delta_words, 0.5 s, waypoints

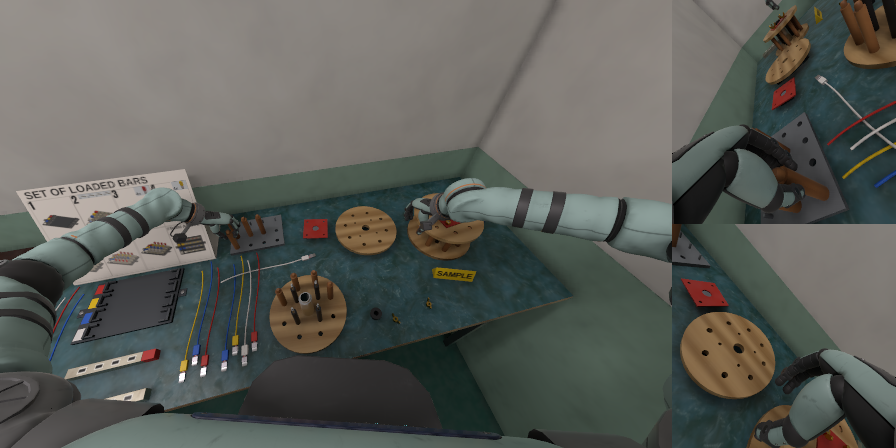R 225 491 418, 0 100 0, -29 0 96, 42, tips 13 12 105, 20 66 105, 6 67 106. L -345 578 444, 0 100 0, -86 0 -51, 14, tips 13 -26 105, 20 -52 105, 5 -53 105. Base. Head 3 49. Camera 663, 0 76 65, 100 0 0

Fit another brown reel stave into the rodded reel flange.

R right 1 up 1 tipaway 0 open 1t500499500i500500500m500500500 L left 1 up 1 tipaway 0 close 14t501494498i500502500m500502499 B500500500
